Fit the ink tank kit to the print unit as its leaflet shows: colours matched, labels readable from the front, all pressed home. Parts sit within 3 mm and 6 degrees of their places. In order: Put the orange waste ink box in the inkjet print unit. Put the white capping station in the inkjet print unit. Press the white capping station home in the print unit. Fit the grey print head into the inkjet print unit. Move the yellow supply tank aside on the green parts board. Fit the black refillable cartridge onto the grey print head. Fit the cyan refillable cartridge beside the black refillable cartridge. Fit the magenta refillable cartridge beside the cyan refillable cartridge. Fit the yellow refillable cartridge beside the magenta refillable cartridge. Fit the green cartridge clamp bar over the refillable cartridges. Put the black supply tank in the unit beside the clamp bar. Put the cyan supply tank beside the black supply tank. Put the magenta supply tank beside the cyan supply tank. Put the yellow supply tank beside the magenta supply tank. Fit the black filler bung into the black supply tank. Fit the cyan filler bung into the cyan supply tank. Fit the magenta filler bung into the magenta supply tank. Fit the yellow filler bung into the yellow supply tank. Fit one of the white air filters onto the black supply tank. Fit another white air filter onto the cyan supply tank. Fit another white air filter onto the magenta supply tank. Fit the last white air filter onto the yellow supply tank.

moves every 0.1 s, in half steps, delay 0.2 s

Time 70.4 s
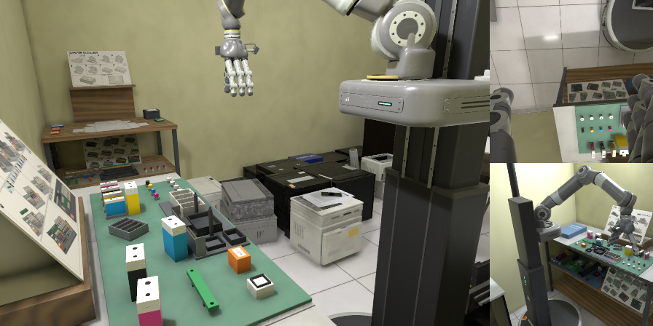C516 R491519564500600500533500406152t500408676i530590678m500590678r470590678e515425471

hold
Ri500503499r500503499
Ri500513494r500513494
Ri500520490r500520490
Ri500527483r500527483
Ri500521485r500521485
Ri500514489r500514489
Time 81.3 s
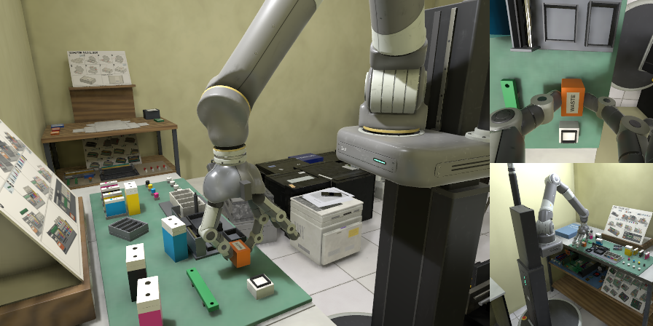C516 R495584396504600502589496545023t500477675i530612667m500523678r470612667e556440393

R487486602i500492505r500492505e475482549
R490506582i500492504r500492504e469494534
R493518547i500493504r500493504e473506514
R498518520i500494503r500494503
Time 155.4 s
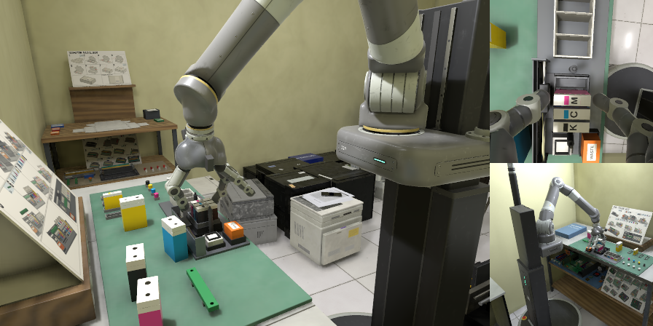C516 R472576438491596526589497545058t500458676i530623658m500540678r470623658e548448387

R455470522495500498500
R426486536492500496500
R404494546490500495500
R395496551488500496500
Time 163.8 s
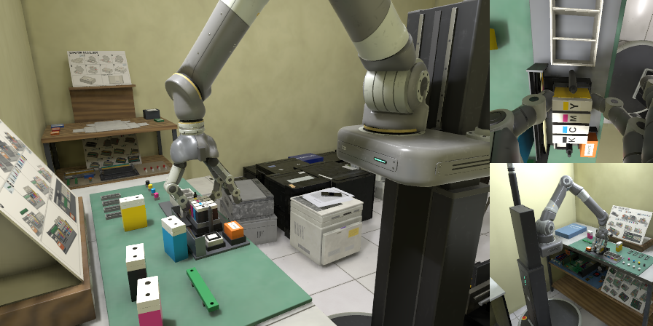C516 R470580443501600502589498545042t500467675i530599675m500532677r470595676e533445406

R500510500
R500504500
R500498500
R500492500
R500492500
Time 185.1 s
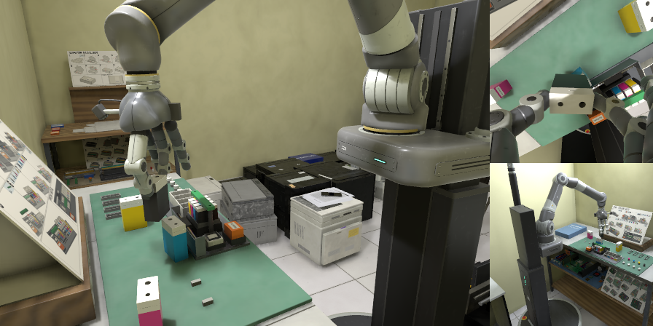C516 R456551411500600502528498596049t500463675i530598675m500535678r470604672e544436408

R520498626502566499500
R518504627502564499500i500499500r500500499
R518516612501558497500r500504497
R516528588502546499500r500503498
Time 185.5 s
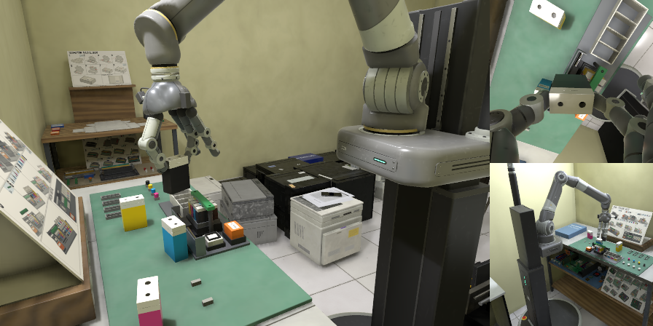C516 R460550440501600502572498570049t500463675i530595676m500535678r470603673e542435414

R510544558502530499500r500497502
R504558524r500495502
R501558504r500497501
R499544498r500498501
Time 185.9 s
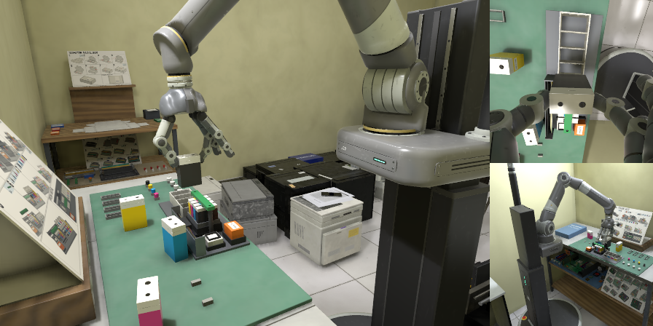C516 R463556456503600501589497546049t500463675i530595676m500535678r470605672e537437415

R500524500501500502500r500496502
R501510502
hold
hold
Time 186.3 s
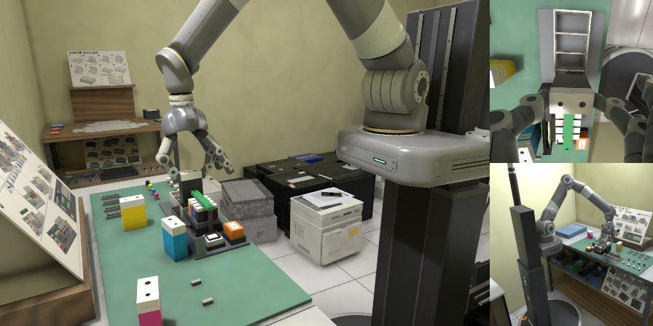C516 R463566457503600501589497545048t500463675i530595676m500535678r470600674e532442414

R501504496r500498501
R499510496502500499500
R499510498
R500506500
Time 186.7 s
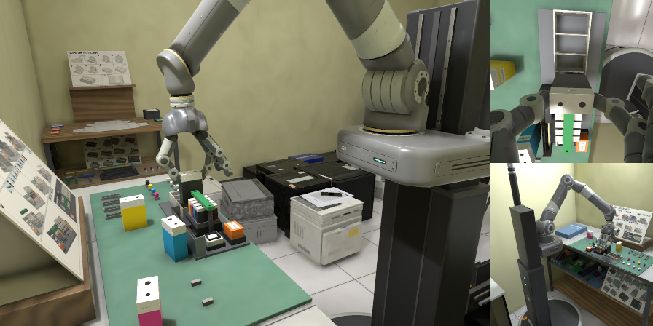C516 R463567456502600501589497545048t500463675i530595676m500535678r470597676e532442414

R501504502
R500506500
R499508498
R500508500
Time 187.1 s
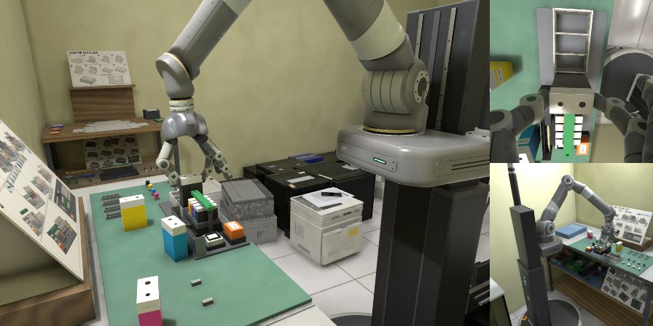C516 R463569456503600502589497545048t500463675i530595676m500535678r470596676e531443413

hold
hold
hold
R502510499
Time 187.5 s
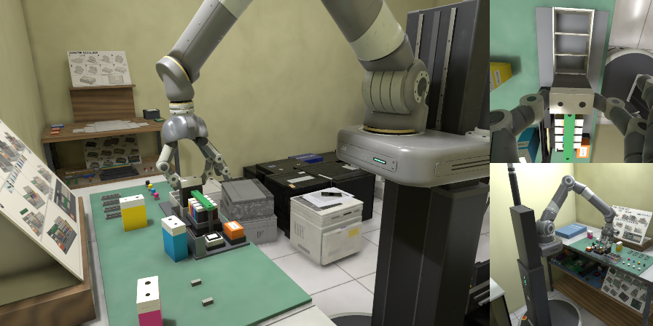C516 R463570456503600502589497545048t500463675i530595676m500535678r470596676e530444413

R502518499
R500520500
R500518500
R500514500
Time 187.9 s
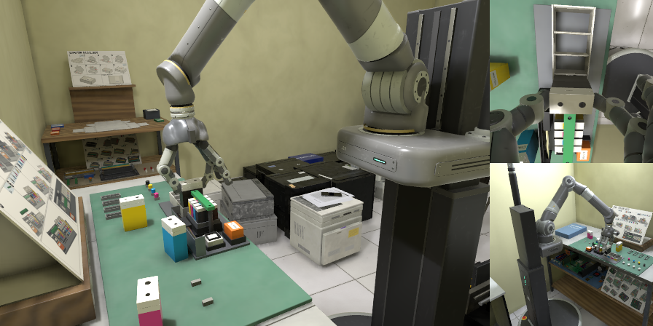C516 R463573456503600502589497545048t500463675i530595676m500535678r470596676e529445412

R500510500
hold
R500502500
hold
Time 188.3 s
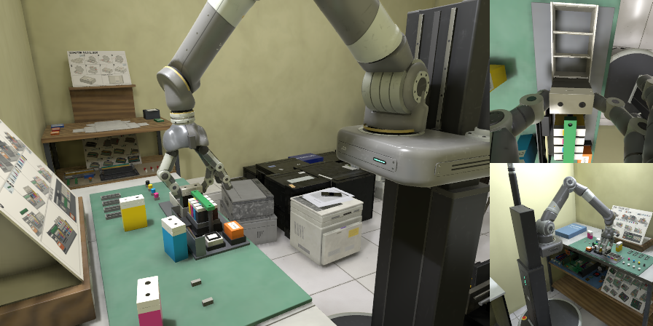C516 R463576456503600502589497545048t500463675i530595676m500535678r470596676e527447412

hold
Rt500527491m500459484
Rt500510498m500485497
Rt500499500m500501500
Rt500498500m500502500
Rt500497500m500502500
Rt500496500m500503500
Rt500493500i500514493m500506500r500514492
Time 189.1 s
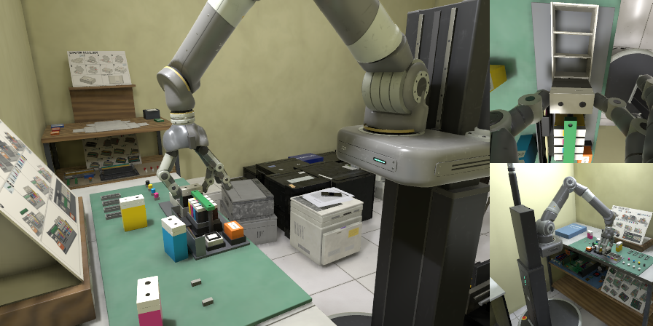C516 R463576456503600502589497545054t500460675i530595676m500538678r470596676e527447412

Rt500495500i500517491m500505500r500517490
Rt500497500i500517490m500503500r500518489
Ri500516489r500516489
R500498500i500513490r500512491
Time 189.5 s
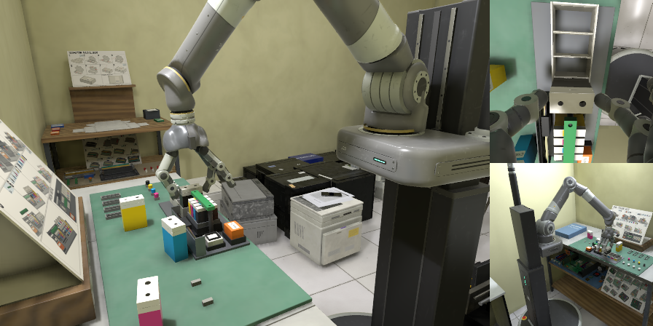C516 R463576456503600502589497545064t500455675i530610668m500543678r470611667e527447412

R500486500i500509493r500508493
R500468500i500505496
R502452499500498500500r500502498
R501444491500492500500r500504496
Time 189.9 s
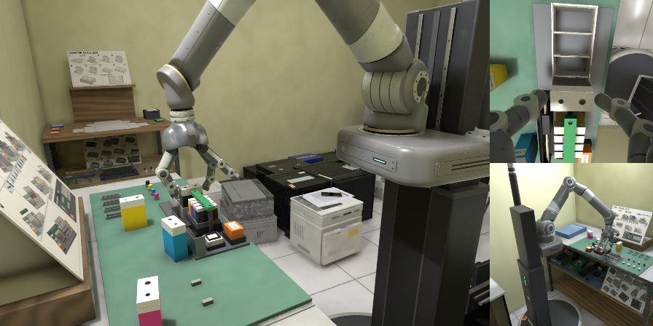C516 R463573456503600502589497545065t500455675i530624658m500543678r470622660e529445412

R499458466500468500500
R497476444500442500500
R497488425500424500500r500505496
R497494418500416500500
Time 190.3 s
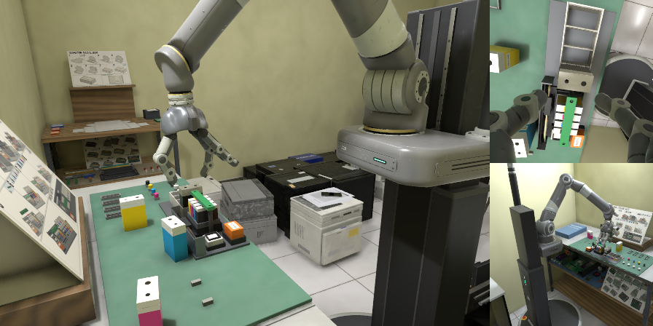C516 R463564449502600503576497565065t500455675i530624657m500543678r470622660e536439413

R497498417499414498500r500503497
R496500415499416498500
R497504417497416499500r500499500
R498506416498414501500
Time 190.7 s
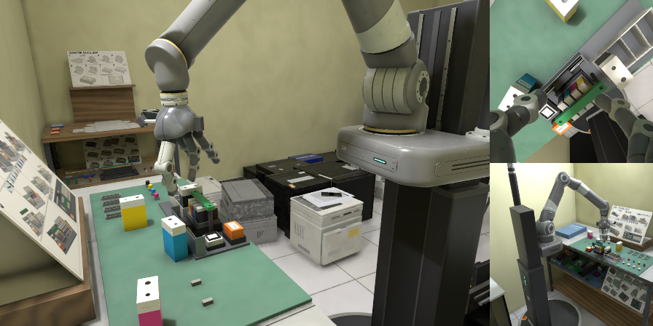C516 R462563433500600503527497596065t500455675i530624657m500543678r470625656e540436414

R497512418498416501500
R498516422499422498500r500501500
R499520441500442500500r500500501
R498522465498464501500r500500501
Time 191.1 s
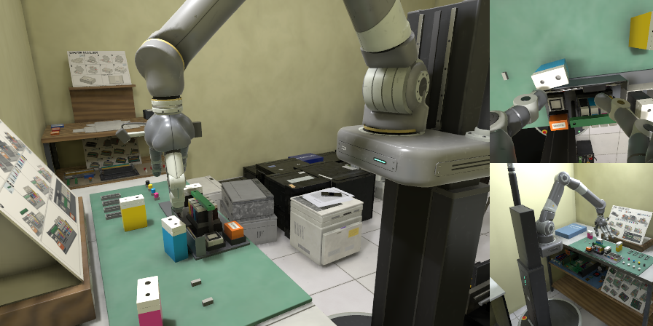C516 R462565415499600503463497593065t500455675i530624657m500543678r470624657e541435414

R499514485498484501500
hold
Rr500501499
hold
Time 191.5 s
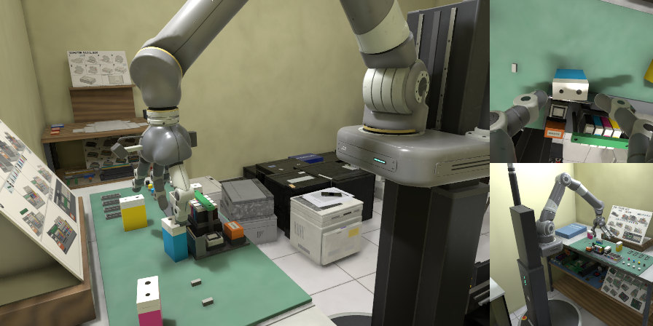C516 R461569408498600502441497581065t500455675i530624657m500543678r470623658e539437412

R500502500
R500516500
R500530500
R500536500
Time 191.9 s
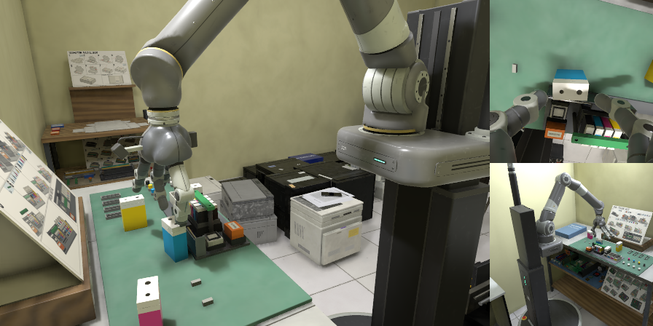C516 R461569408498600502442497581065t500455675i530624657m500543678r470623658e539437412

R500532500
R501524502500500500500
R500512500
R500504500
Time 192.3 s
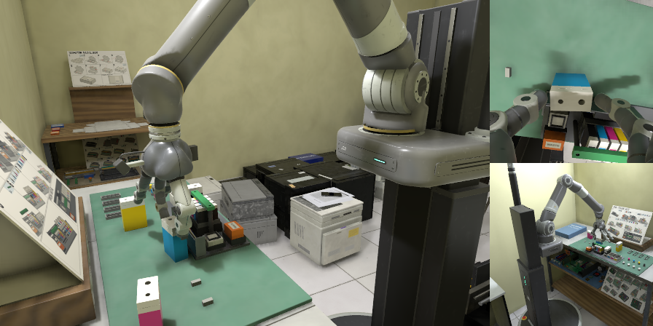C516 R461576408499600502442497581065t500455675i530624657m500543678r470623658e536440411

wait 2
Rt500505500m500495500
hold
Rm500495500
Rt500505500m500495500
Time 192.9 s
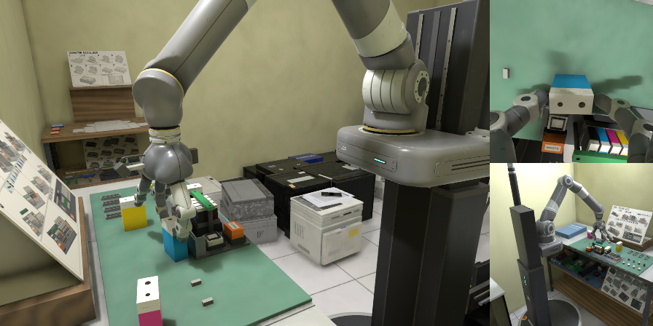C516 R461577408499600502442497581061t500456676i530624657m500541678r470623658e535441411

Rm500495500
Rt500500501m500495500
Rt500512498i500499501m500481495r500499500
Rt500525493i500495504m500462486r500496503
Rt500536487i500491507m500450476r500493506
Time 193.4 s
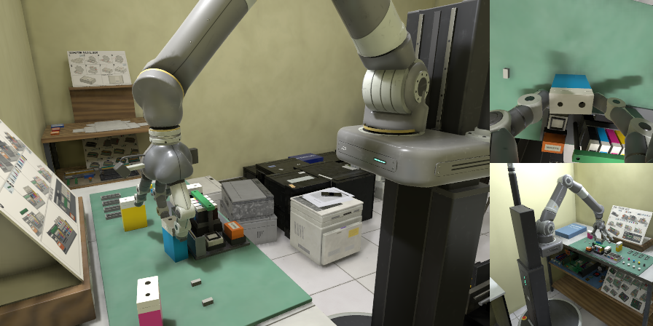C516 R461577408499600502442497581053t500460676i530624657m500536678r470623658e535441411

Ri500492506r500494505
R500490500t500537487i500492506m500449476r500495504
R500474500t500536487i500492505r500495503
R501448508500506500500i500492505r500496503
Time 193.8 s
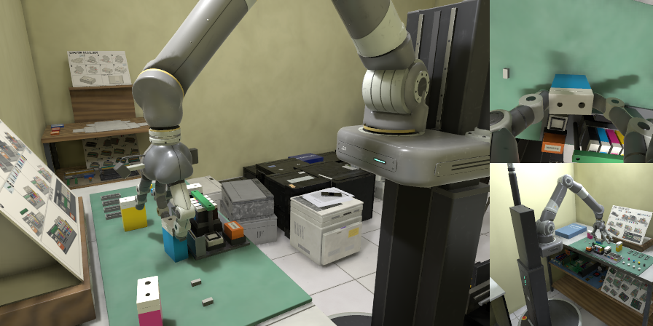C516 R461577408499600502442498581049t500462675i530616664m500534678r470614666e535441411

R499420522500518500500i500492505r500497502
R499408545500538500500i500492505r500495503
R498410573499562498500i500492505r500498501
R498424592499580498500i500492504r500498501
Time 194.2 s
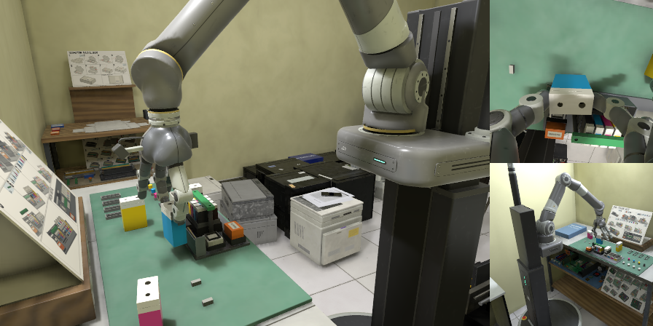C516 R461564411498600502450497587049t500462675i530606671m500534678r470609670e542434415

R495440601500588500500r500497502
R495454603502592499500
R495464603501592497500i500497501
R494472606501592497500
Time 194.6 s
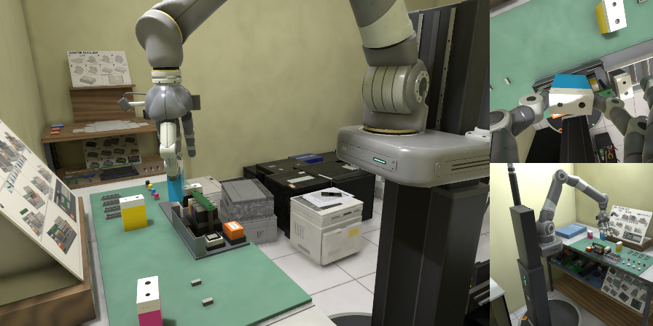C516 R461548431499600502510498600049t500462675i530597675m500534678r470605672e546430419

R494480606502590499500r500501499
R495492597502582499500
R496502582500570500500
R498524556500548500500r500498501
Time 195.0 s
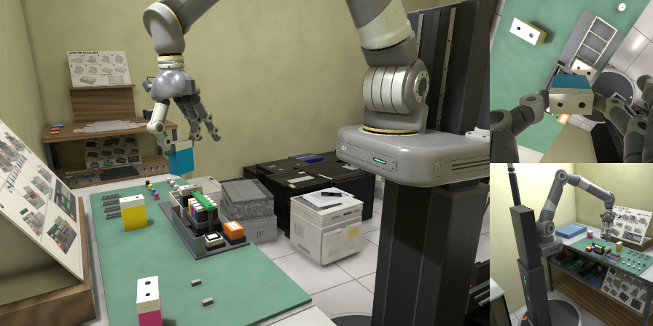C516 R460543452502600502566498575049t500462675i530595676m500534678r470603673e543432420

R500552525503522501500
R499574504r500496502
R501586497
R500576500
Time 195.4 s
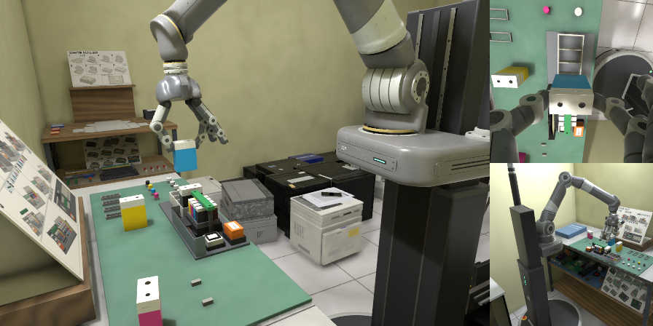C516 R459551464502600501590498544049t500462675i530594676m500534678r470602673e533438419

R502552499500498500500r500497501
R502526499
hold
Rr500497501
